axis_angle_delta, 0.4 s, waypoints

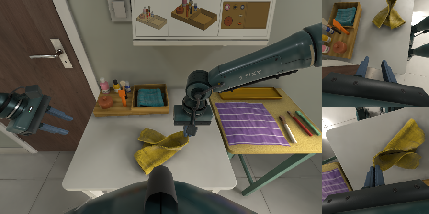R 404 -94 105, 0 0 -100, -1 100 0, 4. L 395 305 163, 22 -48 -85, -97 -1 -25, 36. Base. Head 0 46. Camera 110 0 538, 70 0 -72, 0 -100 0

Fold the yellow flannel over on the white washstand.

right position: 0.0 -6.4 -5.4; rotation: -0.57 -0.26 -0.78 0.2; gripper: 0.0
left position: 0.0 0.0 0.0
base: 0.0 0.0 0.0
